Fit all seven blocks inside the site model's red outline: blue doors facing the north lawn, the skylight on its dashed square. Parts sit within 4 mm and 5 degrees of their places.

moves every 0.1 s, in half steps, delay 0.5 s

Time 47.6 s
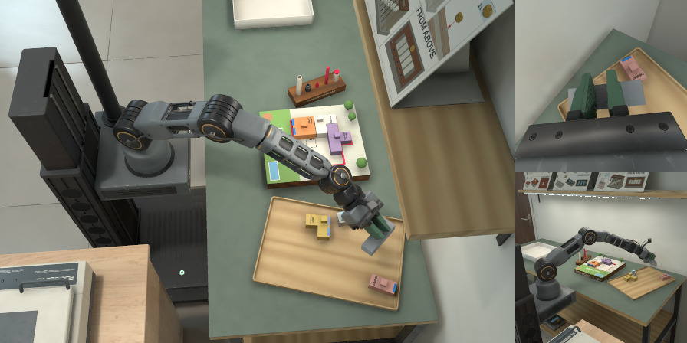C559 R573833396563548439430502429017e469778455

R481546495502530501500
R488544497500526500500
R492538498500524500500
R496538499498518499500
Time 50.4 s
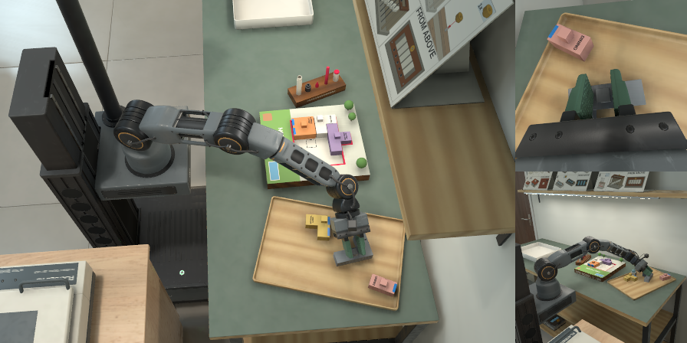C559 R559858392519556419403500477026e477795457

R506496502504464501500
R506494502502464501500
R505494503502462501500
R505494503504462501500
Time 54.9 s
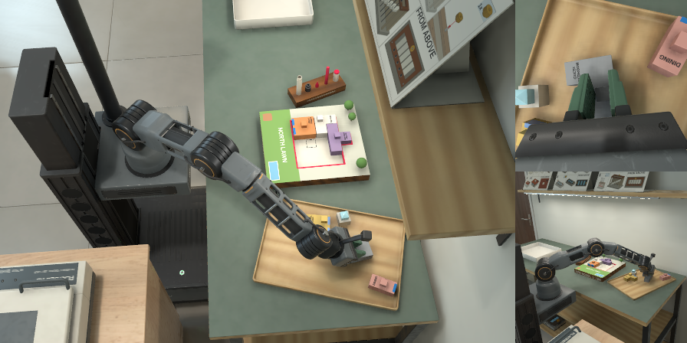C559 R561859396569570516523500403018e465791435

R500486500
R500472500
R500452500501506498500
R501440502501512496500
R500434515500522492500
R497434528501530490500
R492442545503536490500
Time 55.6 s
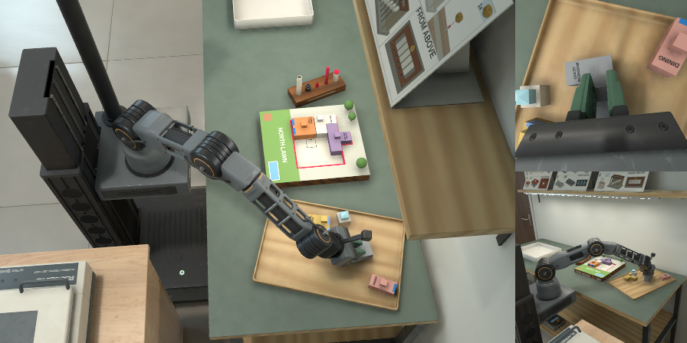C559 R561857396569570516523500403017e465790435

R491454558502536492500
R491470566502538494500
R488478569501538496500
R486486569501538498500
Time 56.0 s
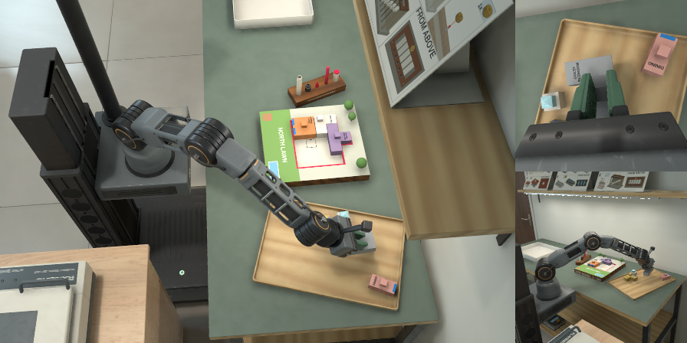C559 R561845398574567507511499401017e462781439

R486490569500536500500
R486496569499538502500
R486498569501538504500
R484502566503538505500
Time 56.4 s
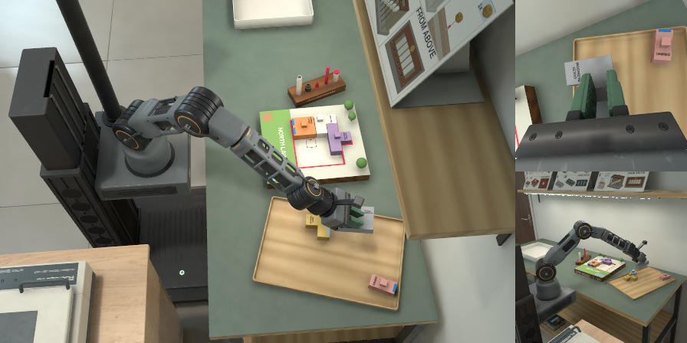C559 R560836411577562487483501401017e457765451

R484502568503536505500
R484502568501536504500
R484500568502538507500
R485500571504538507500
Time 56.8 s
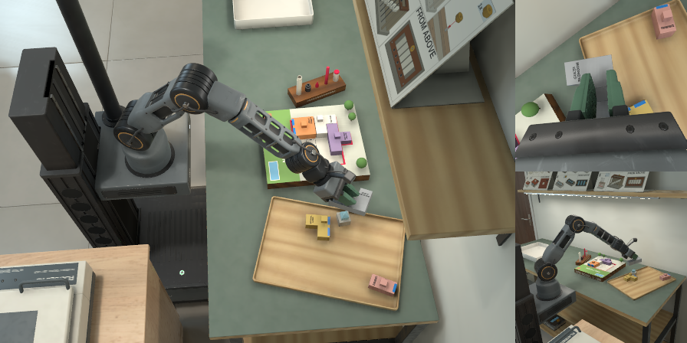C559 R557834426571562466456501410017e454758463

R485500572505538505500
R485502572503538503500
R485502572501536502500
R485502572502536501500
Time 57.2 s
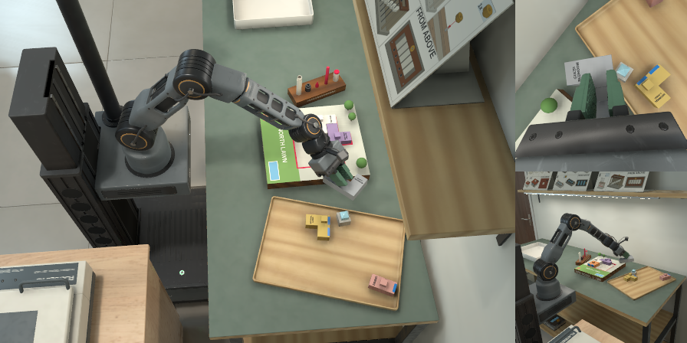C559 R553834442554566448430501428017e455756475

R484502574502538501500
R484506574502538501500
R485512571502536501500
R489518555500532500500
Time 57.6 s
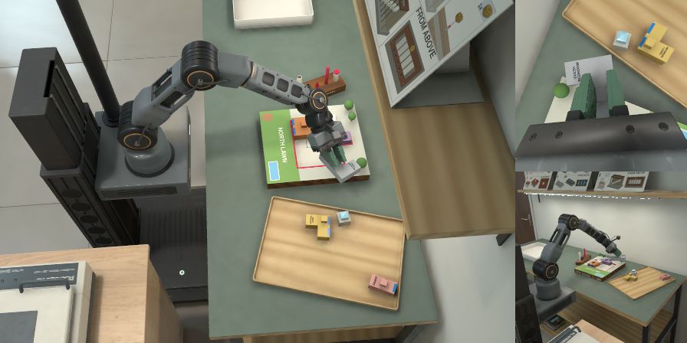C559 R549834458536569437413500450017e458759484

R492522539500526500500
R494522521499518502500
R496516507498512501500
R499508502
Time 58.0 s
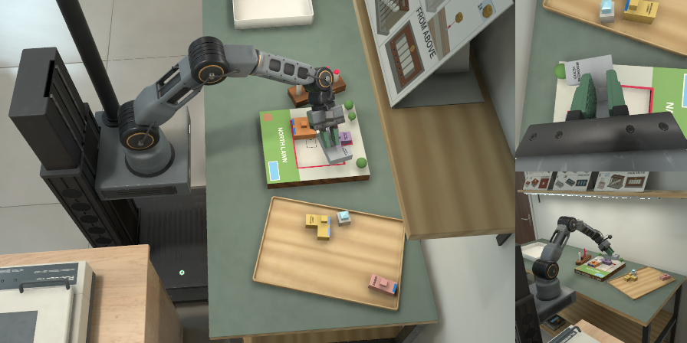C559 R546836474517570431403501476017e462765492

hold
hold
hold
R500506500
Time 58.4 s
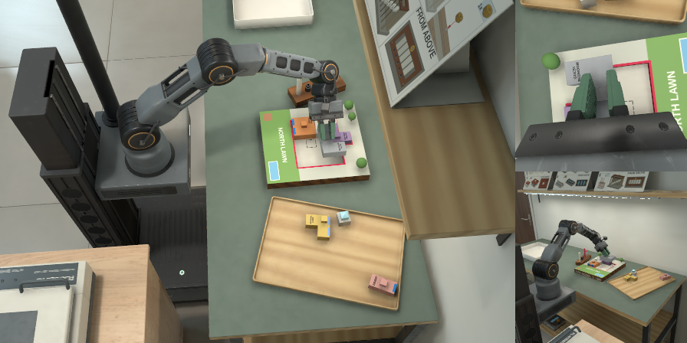C559 R544840479506569428400500491017e467771496

R498512499501500498500
R498520499
R499524502
R499526502
R500524500
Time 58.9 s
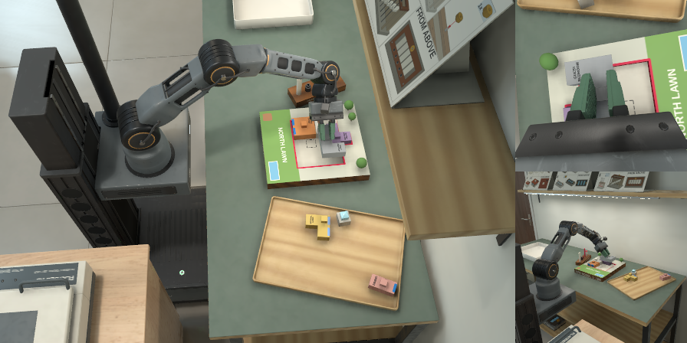C559 R544840479506569428400500492017e467771496

R499522502
R501518504
R501514504
R499512502
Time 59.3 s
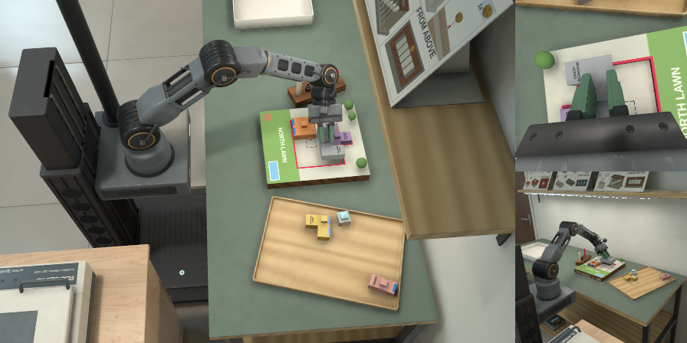C559 R544845480506569428400501492017e468773497

R499510502
R500510500
R502508499
R502508499
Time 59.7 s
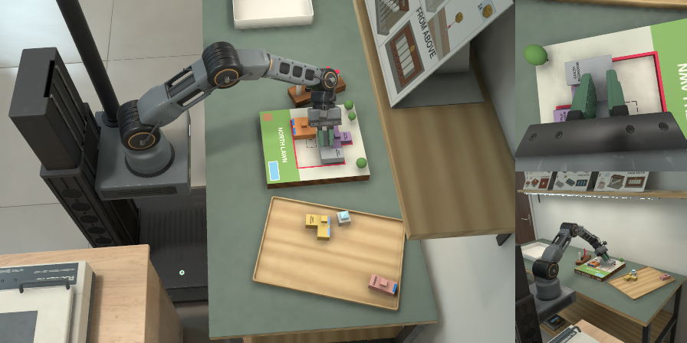C559 R544849480506569428400501492017e469775497

R502506499
R500506500
hold
R500502500
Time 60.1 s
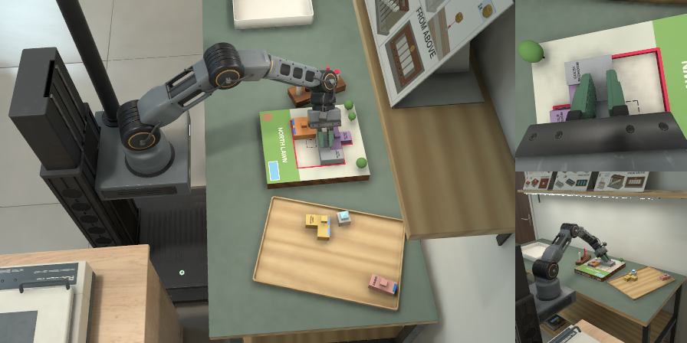C559 R544852480506569428400501492017e470776497

hold
hold
R500502500500500500510
R500500500500500500509
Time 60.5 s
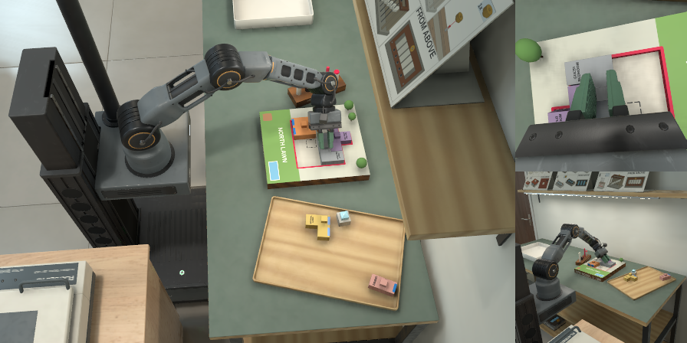C559 R545853480507569428400501492017e470777497

hold
hold
hold
hold
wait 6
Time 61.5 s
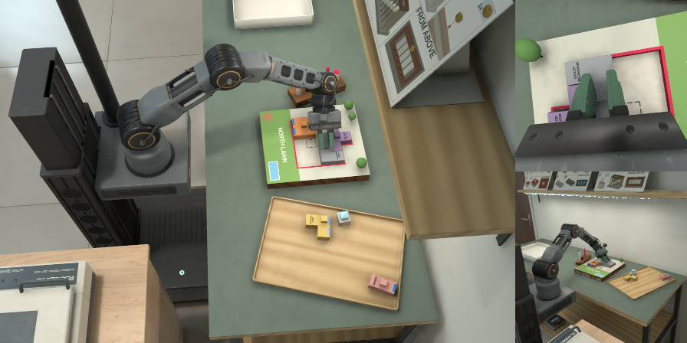C559 R545853480507570429400501492020e470777497

R500488500
R501474496
R503460480500498500500
R507456458500496500520
R511468428502496501500
R516484403
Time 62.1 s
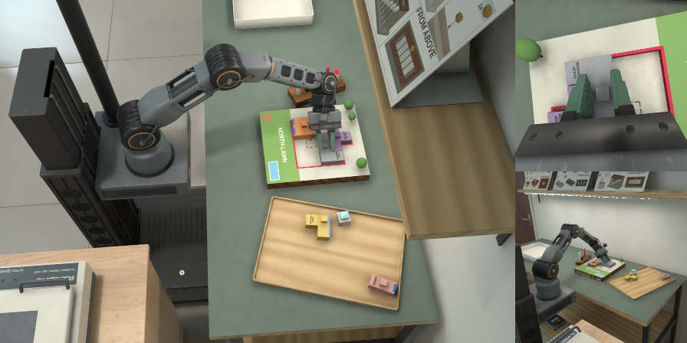C559 R545853480507570429400501492026e470777497

R519494391502498501500
R517500391502496501500
R517500391502496501500
R518502389502496501500
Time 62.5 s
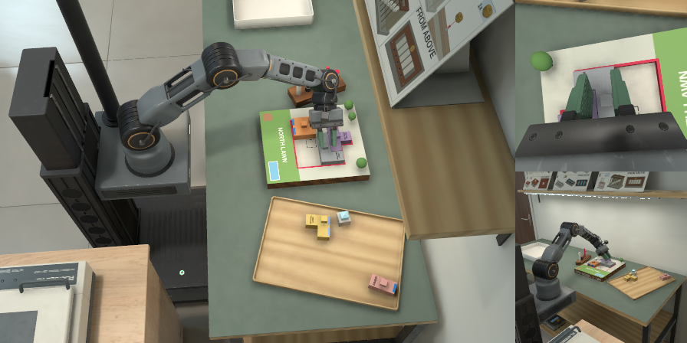C559 R546845474508570429401501490028e468772493

R519508391501496498500
R517514397501496498500
R514526417
R510534439500496500500
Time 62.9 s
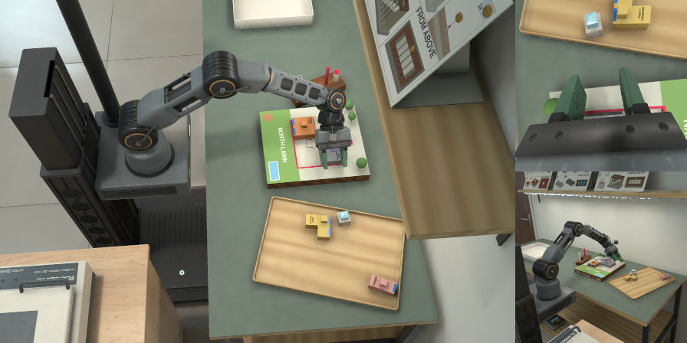C559 R549844454509571430401500488046e469771484

R505534466500496500500
R502526486
R501514496500498500500
hold
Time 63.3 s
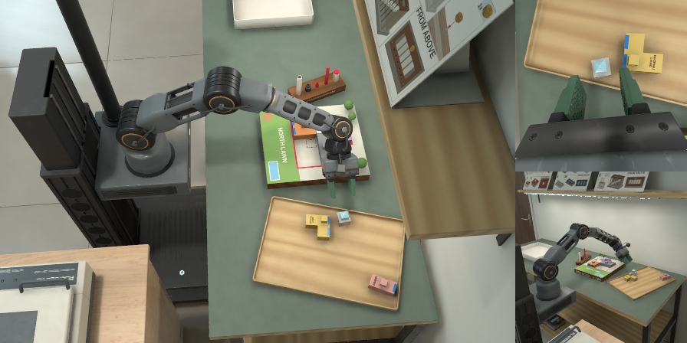C559 R552845430511572431401501485046e471774473

hold
hold
R504510501
R508520500
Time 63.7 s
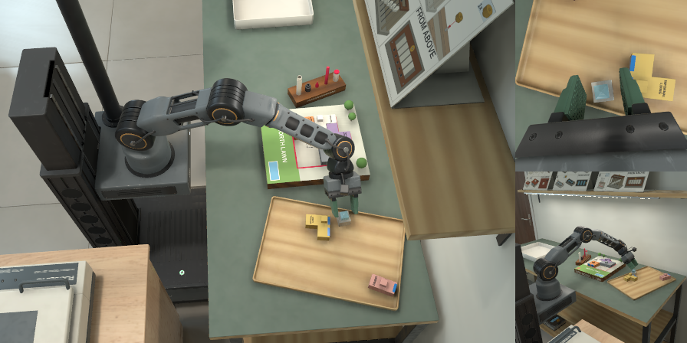C559 R554852421512572431401500483046e473779469

R506526500
R504524499
R500520500
R500512500
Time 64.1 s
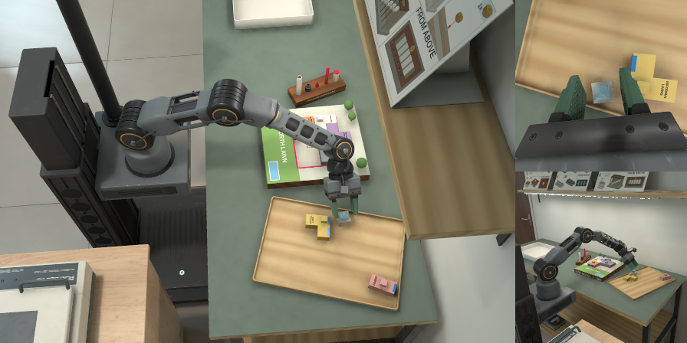C559 R554853421512572432402500483046e474780469

R500506500
R500502500
hold
R500498500500500500460
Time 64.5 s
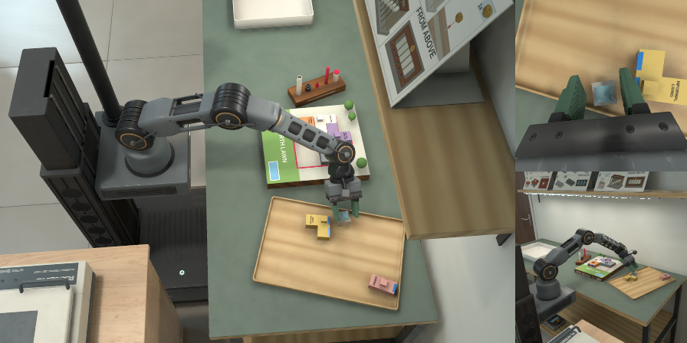C559 R555858421512572432402500482046e475783468

R500500500500500500460
R500500500500502500460
R500500500500502500460
hold
hold
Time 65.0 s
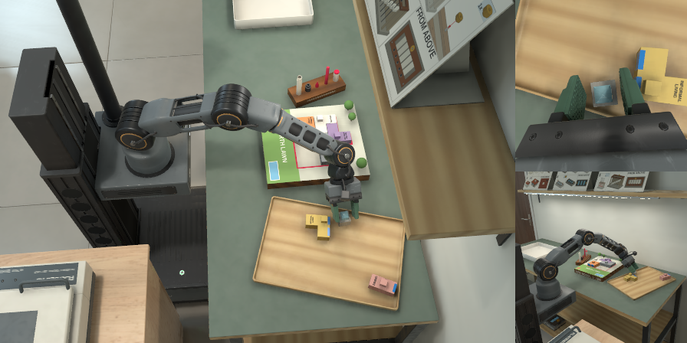C559 R555859421512572432402500482046e475784468

hold
hold
hold
hold
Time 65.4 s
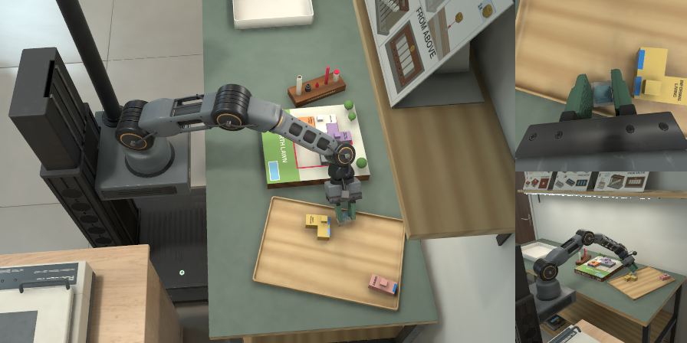C559 R555859421512572431401500483023e476784468

R500490500
R500476500
R499454502
R498436506499502498500
R491424525499504498500
R485422548
R478436573499504502500
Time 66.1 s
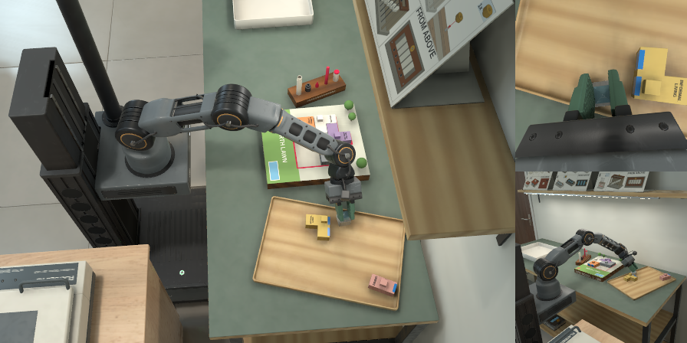C559 R555858421512572431401500483021e475784468

R472456588
R470474596501502502500
R469484599501502502500
R469492601501504502500
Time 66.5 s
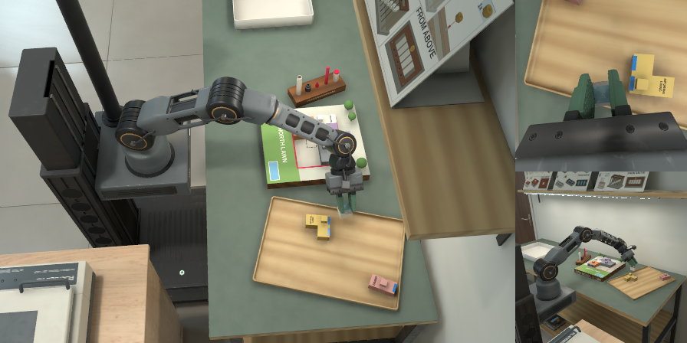C559 R554846423512571431401501485021e472777470

R469498601
R469502601
R469502601502502501500
R469504599502504501500
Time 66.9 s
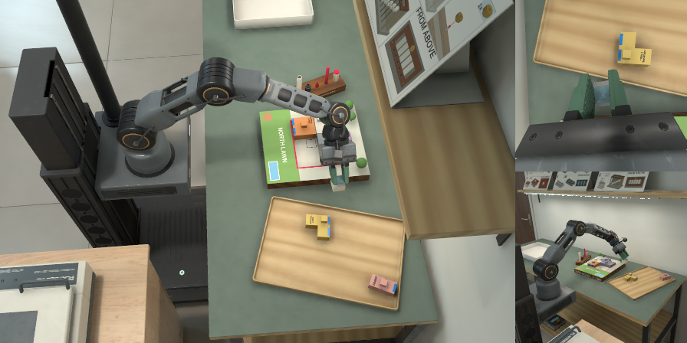C559 R548835444510572431401501486021e465766481

R471510594
R475516578500502500500
R480524559500502500500
R488526536
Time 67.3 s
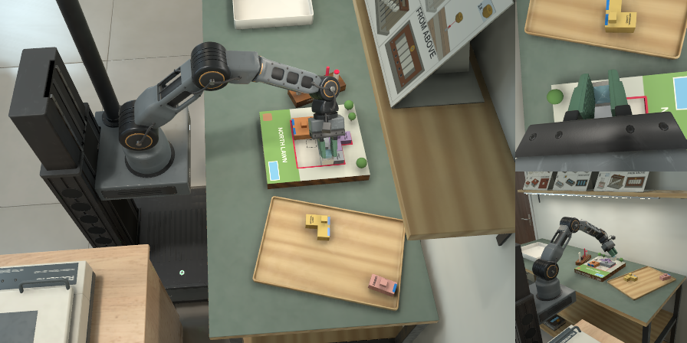C559 R542834466509572431401500488021e461763490

R495522517499502502500
R498512506
R499504502500502500500
hold
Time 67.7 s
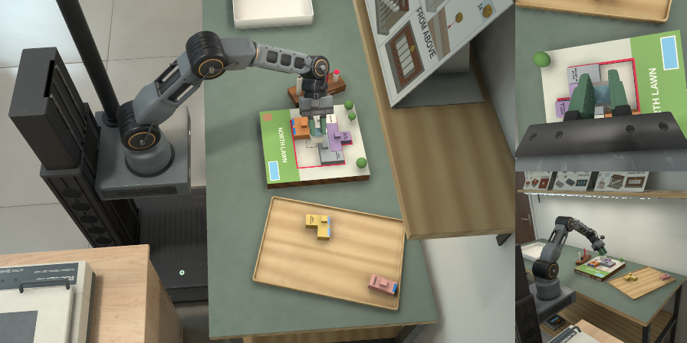C559 R537836483508572431401501489021e460763496

hold
R500506500
R498514499501500498500
R498522499
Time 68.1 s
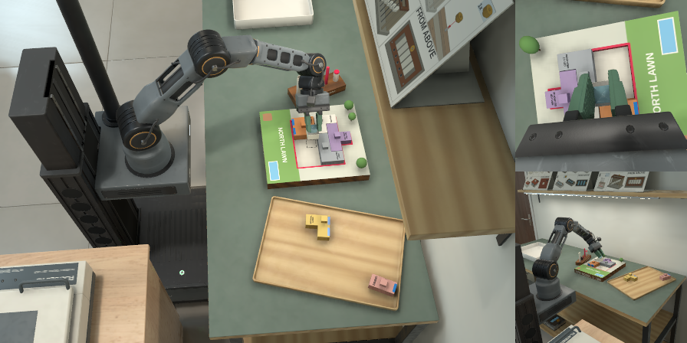C559 R535840488506572431400500491021e461765499

R500526500
R500526500
R500524500
R499522502
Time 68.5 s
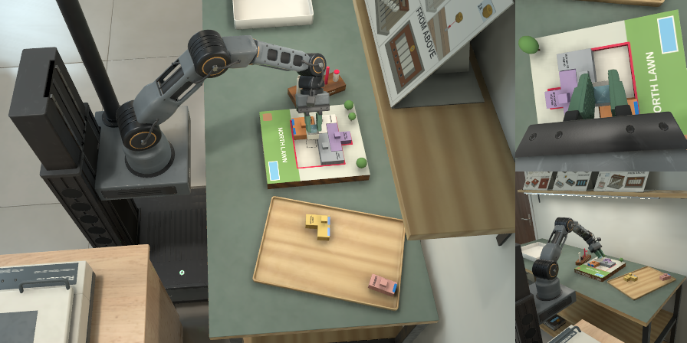C559 R535841488506572431400500492021e461765499

R501518504
R501514502
R500512500
R500512500
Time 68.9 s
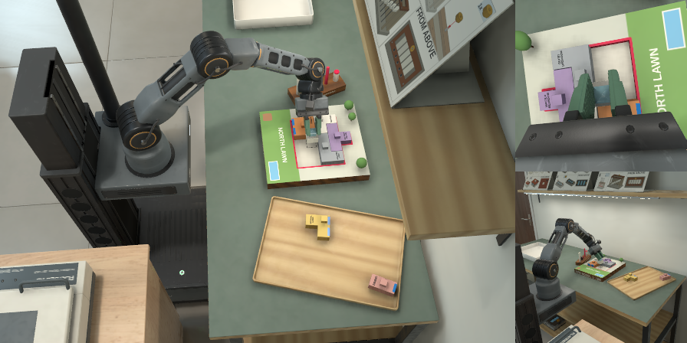C559 R535847488506572431400501492021e463768499

R500512500
R500510500
R500508500
R500506500
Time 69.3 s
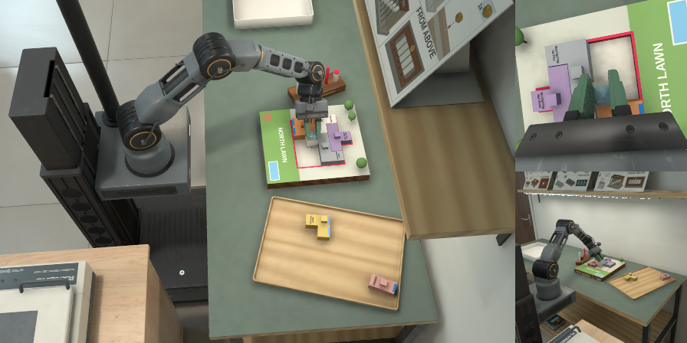C559 R535850488507572431400501491021e464769500

R500506500
hold
hold
R500502500500502500510
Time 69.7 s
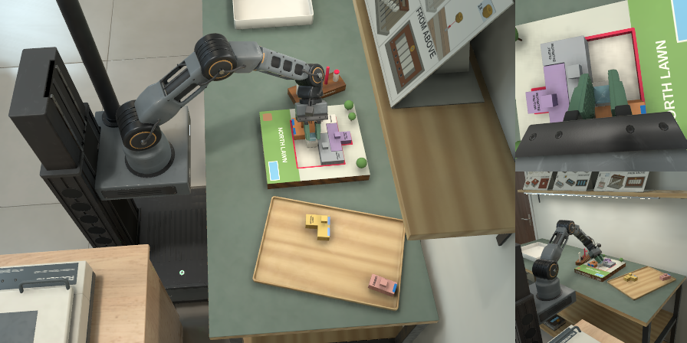C559 R535853488506572431400501492021e465770500

R500500500500502500509
R500500500500500500500
hold
hold
hold
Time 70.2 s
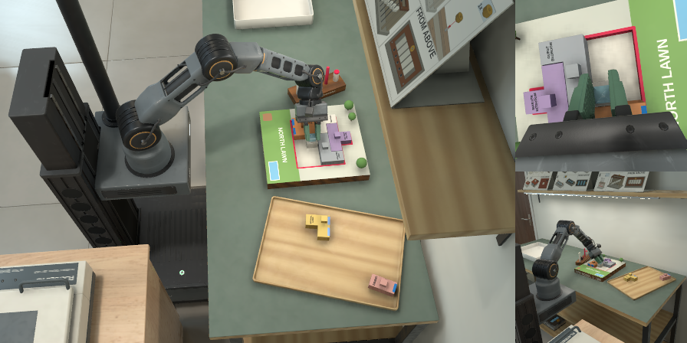C559 R535853488507572431400501492021e465771500

hold
hold
R500488500
R501474496
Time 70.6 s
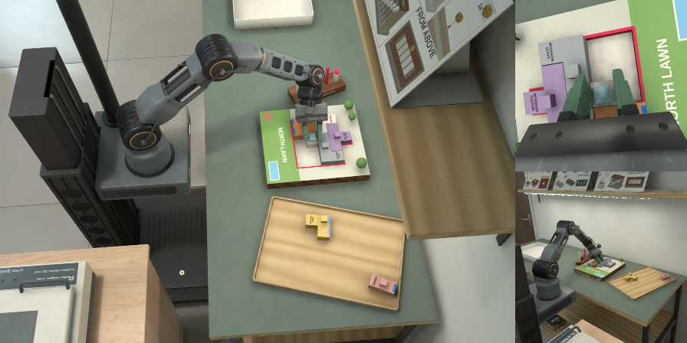C559 R535853488506572431400501492030e465771500

R501462482
R503458459501502498512
R505468429502504501500
R508482403501508502500
R508494392501508502500
R509498391502508501500
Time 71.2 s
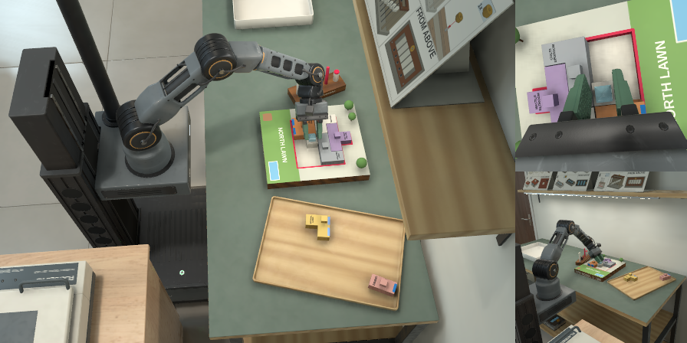C559 R535850488506572431400501492030e464768499

R507500390500508500500
R509500391500508500500
R509502391500506500500
R509502391501506498500
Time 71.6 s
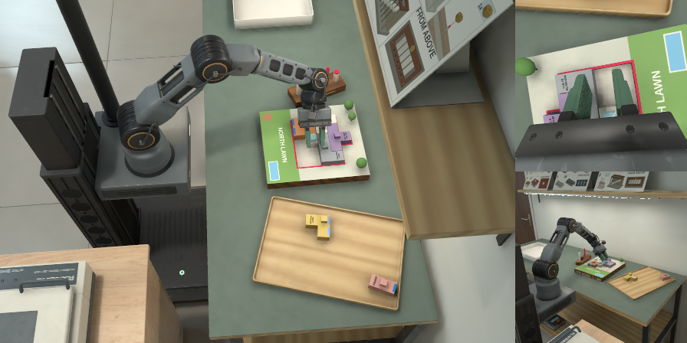C559 R536844471503573432400500496030e463765490

R508510394501508498500
R508518401501508498500
R505530419501506498500
R504536441500504500500
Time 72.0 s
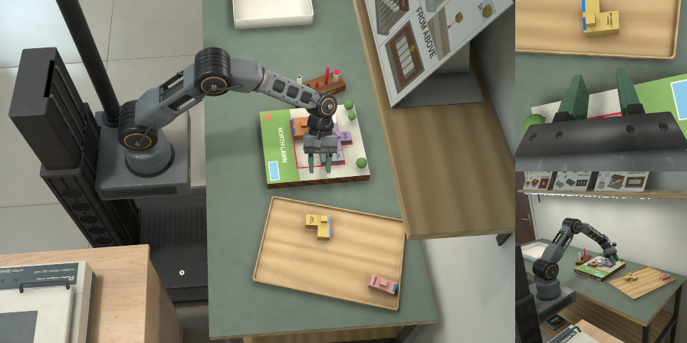C559 R537844450499573432400500501042e465766482

R503534468
R501526488499500502500
R499514498
R500504500
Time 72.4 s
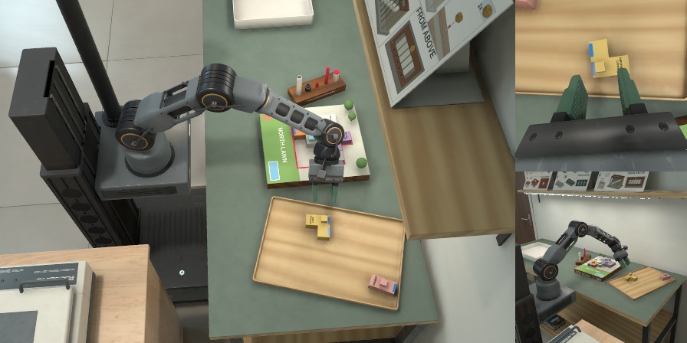C559 R539847425496574433400501507042e468771469

hold
hold
R500508500
R500518500
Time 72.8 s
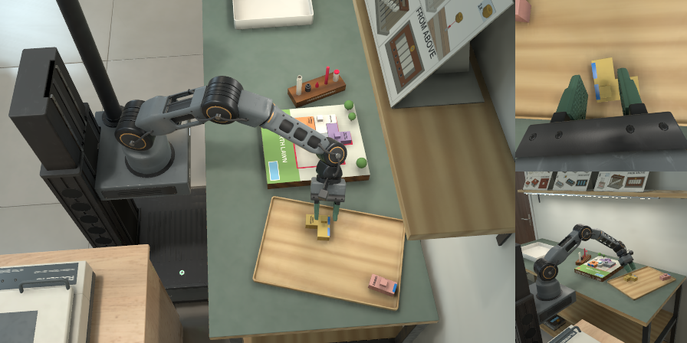C559 R539853419494574433400500509042e470775467

R500524500
R500522500
R500516500
R500510500
hold
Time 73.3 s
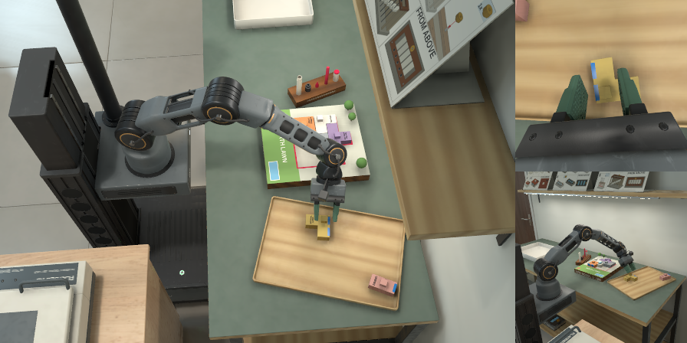C559 R539854419494574433400500508042e471775467

R500502500
R500500500500500500460
R500500500500500500460
R500500500501500498460
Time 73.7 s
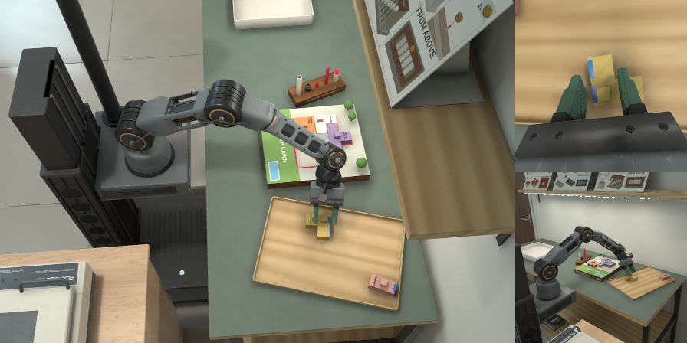C559 R539859419494574433400500509042e472778467

R500500500
hold
R500500500500500500467
hold
hold
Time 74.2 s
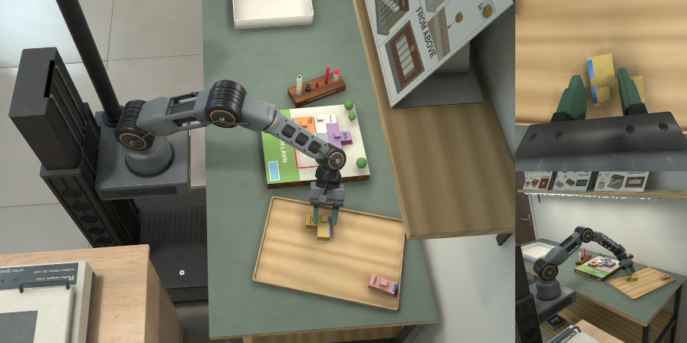C559 R539859419494574433400500508042e472778467

hold
hold
R500486500
R500472500
